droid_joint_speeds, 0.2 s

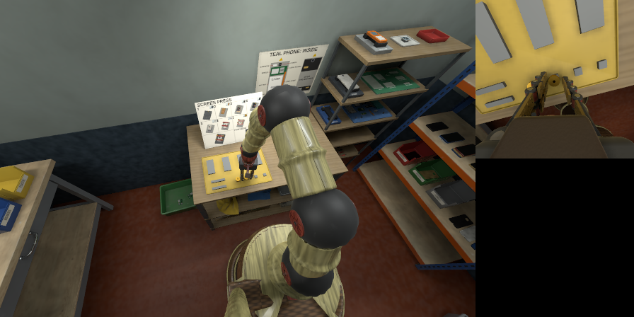R joints -9 21 41 98 1 19 17, 502 79 38, 0 0 -100, -15 -99 0, 34. Torso joints 288. Base. Camera 47 185 966, 53 -6 -84, -11 -99 0

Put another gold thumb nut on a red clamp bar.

[0.00, 0.00, 0.00, 0.00, 0.00, 0.00, 0.00, 0.87, 0.000, 0.000, 0.000, 0.00]
